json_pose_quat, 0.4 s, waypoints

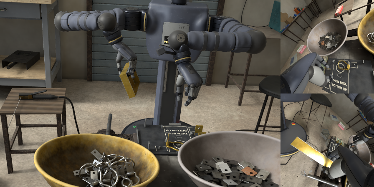R 427 -188 812, 6 -14 -99, -3 99 -14, 3, tips 16 34 124, 23 51 124, 3 51 123, -12 49 121, -28 88 110. L 578 62 791, -2 -12 -99, -66 -75 10, 11, tips 15 -28 124, 15 -65 126, 6 -44 74, -10 -40 66, -22 -39 60. Base. Camera 1660 26 1296, -90 -10 -42, -14 99 6
{"right": {"position": [0.427, -0.188, 0.812], "rotation": [0.031, -0.016, 0.997, -0.070], "gripper": 0.003, "thumb": [0.016, 0.034, 0.124], "index": [0.023, 0.051, 0.124], "middle": [0.003, 0.051, 0.123], "ring": [-0.012, 0.049, 0.121], "little": [-0.028, 0.088, 0.110]}, "left": {"position": [0.578, 0.062, 0.791], "rotation": [0.061, 0.935, -0.350, 0.014], "gripper": 0.011, "thumb": [0.015, -0.028, 0.124], "index": [0.015, -0.065, 0.126], "middle": [0.006, -0.044, 0.074], "ring": [-0.010, -0.040, 0.066], "little": [-0.022, -0.039, 0.060]}, "base": [0.000, 0.000, 0.000]}

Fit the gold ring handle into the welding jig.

{"right": {"position": [0.426, -0.218, 0.812], "rotation": [-0.061, 0.213, 0.974, -0.045], "gripper": 0.000, "thumb": [0.017, 0.068, 0.108], "index": [0.020, 0.038, 0.118], "middle": [0.005, 0.042, 0.118], "ring": [-0.011, 0.045, 0.119], "little": [-0.027, 0.088, 0.110]}, "left": {"position": [0.611, 0.036, 0.762], "rotation": [0.030, 0.979, -0.193, 0.059], "gripper": 0.012, "middle": [0.006, -0.043, 0.074], "ring": [-0.010, -0.040, 0.065], "little": [-0.021, -0.039, 0.060]}}
